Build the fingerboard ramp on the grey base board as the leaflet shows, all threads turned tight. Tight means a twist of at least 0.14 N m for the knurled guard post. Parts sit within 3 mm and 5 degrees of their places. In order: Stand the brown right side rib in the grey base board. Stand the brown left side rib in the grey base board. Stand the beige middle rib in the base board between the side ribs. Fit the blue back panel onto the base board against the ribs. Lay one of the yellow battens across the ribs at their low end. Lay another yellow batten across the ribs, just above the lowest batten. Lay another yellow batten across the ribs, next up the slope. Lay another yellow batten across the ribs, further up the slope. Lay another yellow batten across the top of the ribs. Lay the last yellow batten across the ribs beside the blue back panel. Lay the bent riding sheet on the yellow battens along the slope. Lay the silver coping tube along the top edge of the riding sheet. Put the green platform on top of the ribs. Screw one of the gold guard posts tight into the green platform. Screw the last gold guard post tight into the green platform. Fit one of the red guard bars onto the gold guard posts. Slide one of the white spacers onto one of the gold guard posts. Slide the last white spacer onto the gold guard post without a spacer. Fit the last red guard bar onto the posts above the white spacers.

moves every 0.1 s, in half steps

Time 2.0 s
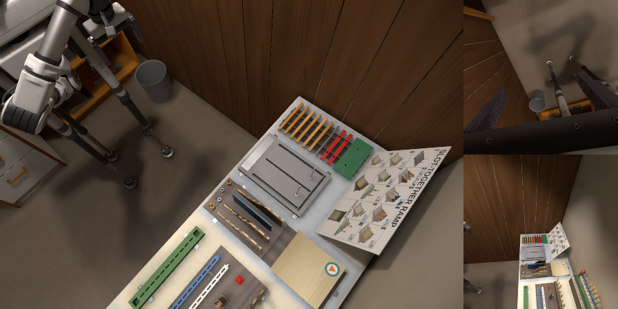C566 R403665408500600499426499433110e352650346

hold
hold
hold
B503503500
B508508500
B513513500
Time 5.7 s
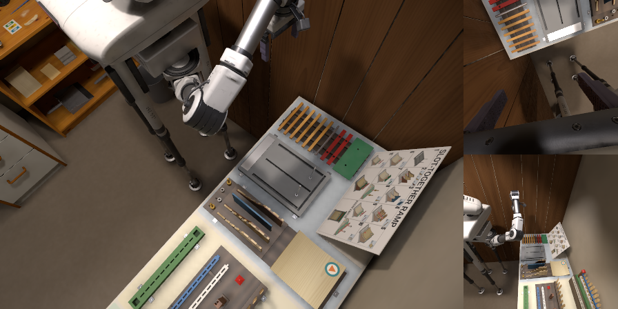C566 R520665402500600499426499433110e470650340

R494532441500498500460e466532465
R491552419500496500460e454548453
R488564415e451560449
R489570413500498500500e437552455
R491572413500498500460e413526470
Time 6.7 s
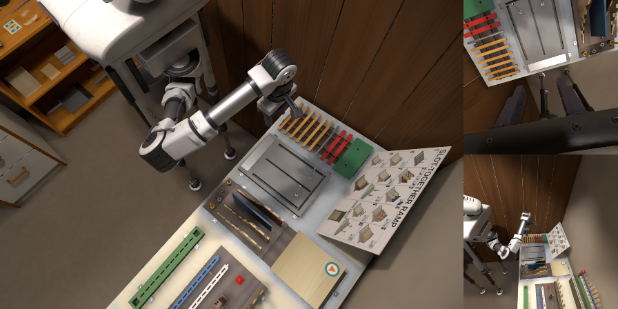C566 R515698359500600500429500429041e437668324

R489572411500496500500e449536491
R491572413e454532495
R491572413498498500500e454520501
R491572413498498500500e463524499
R489572411498496500500
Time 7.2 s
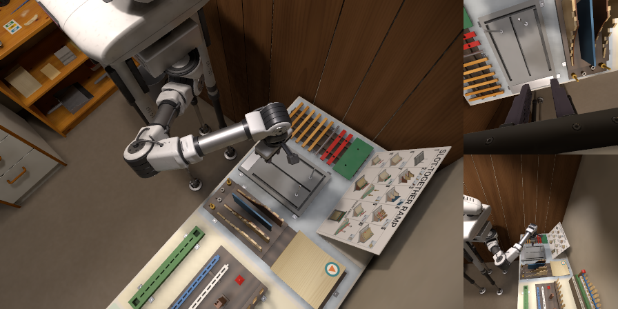C566 R513717336499600500432500427030e424676323

R489572411
R491572413500498500500
R491572413500498498500
R491572413499496498500
R492570426
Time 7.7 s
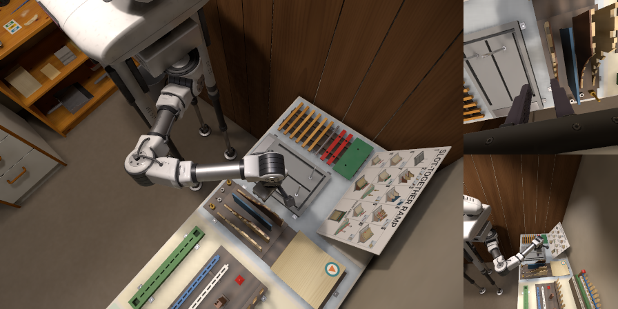C566 R510737312500600500434500425030e420689321

R494564443
R498540468
R499514489500500500500
hold
R500498500
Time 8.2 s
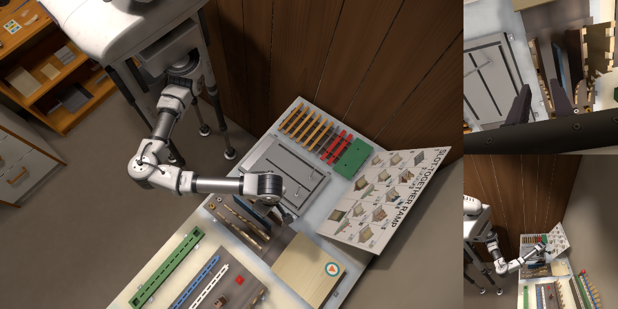C566 R509746304500600500434500425030e420694320

R500504500
R500528500500500502500
R500554500
R502562500
R502556500
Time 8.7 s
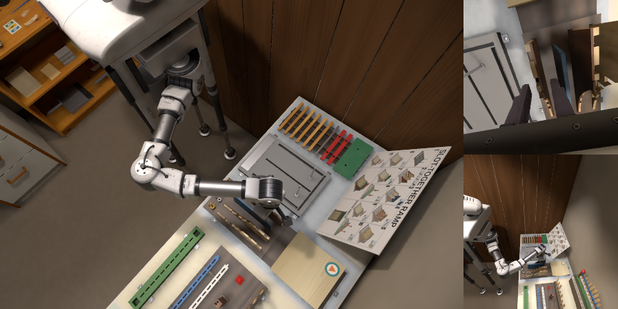C566 R509756304499600500434500425030e420698320

R501532502498498500500
hold
R500500500500500500500
R498500500500500500476
hold
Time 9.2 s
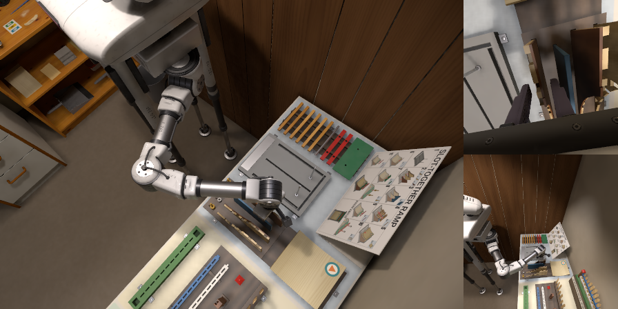C566 R509759304499600499435499424030e420700320

R500500500
hold
hold
hold
hold
hold
R500500500500500500497
R500500500500500500504
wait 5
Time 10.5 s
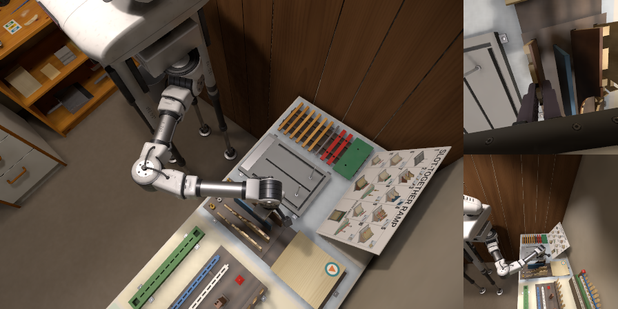C566 R509759304499600499435499424009e420700320

R500470500
R503444503
R521444522501500502500
R543462542503500503500
R560482556503500505500
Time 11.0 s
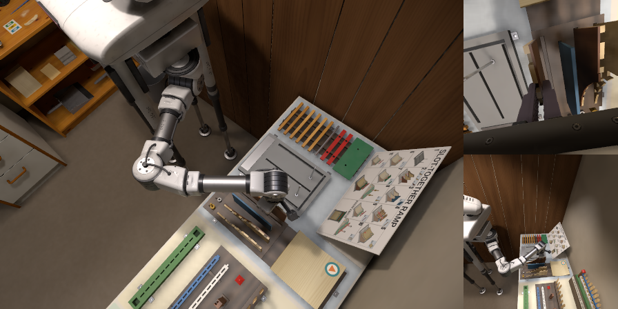C566 R514749309498600500435499424009e424694319

R563498561503500505500
R551514552503500503500
R536520538504500501500
R520516519
hold
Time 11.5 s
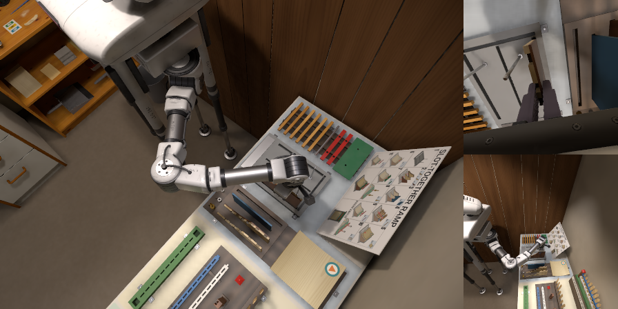C566 R525752320496600503435499424009e437695318

hold
hold
R498504500
R498510501
R498516501
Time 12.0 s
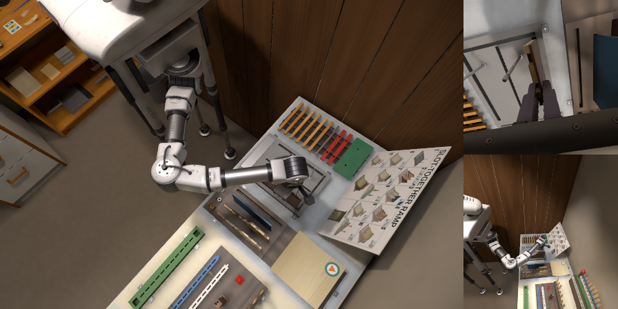C566 R525753321496600503435499424009e436695318

R500516500
R503512497
R505508495
R503510497500502500500
R500514502497502497500
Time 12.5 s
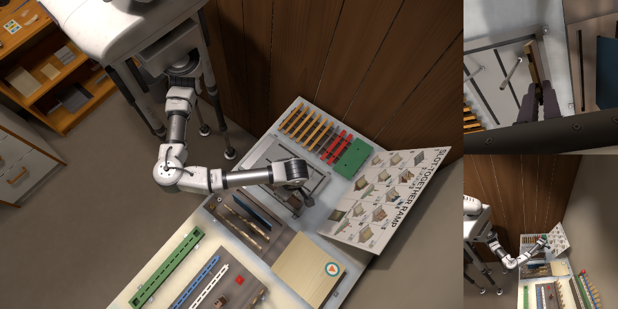C566 R526757320496600503434500424009e437697318

R495516503495500495500
R493514504495500495500
R495508503497500497500
hold
hold
R500500500500500500513
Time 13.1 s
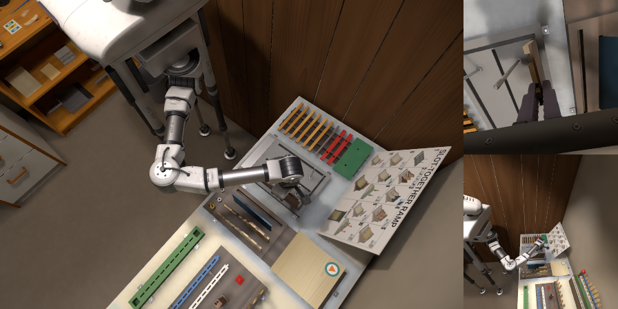C566 R525759321500600499435499424009e434698318

hold
hold
hold
R500494500
R498464500
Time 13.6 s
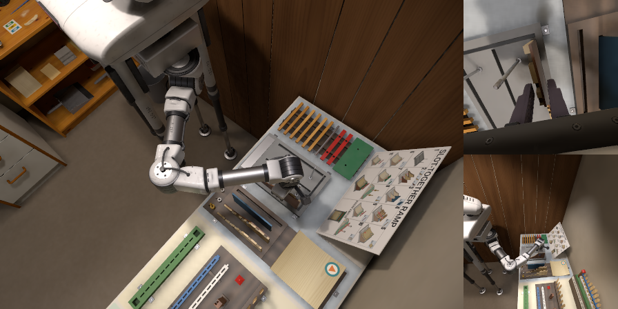C566 R525759321500600499435499424022e434698318

R493436494500500500508
R470438470
R445458441
R428476424
R425484419
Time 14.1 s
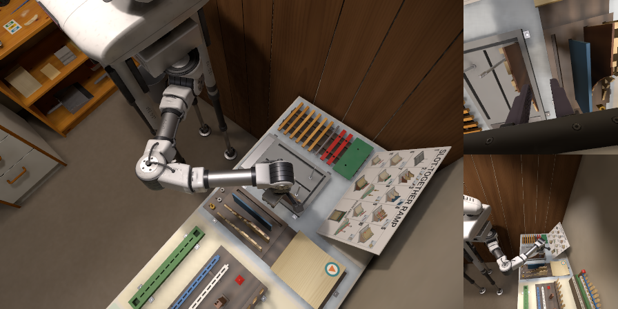C566 R515746310500600499435499424030e424692320

R425488419
R427492422
R435500430
R446508443
R469510467
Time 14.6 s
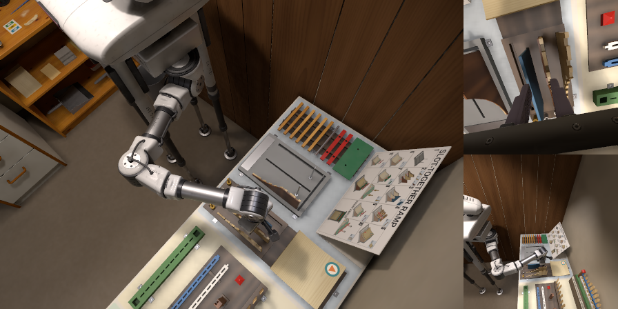C566 R497745291500600500435500424030e412693323

hold
hold
hold
R502530500
R504558501502502500500e505536495
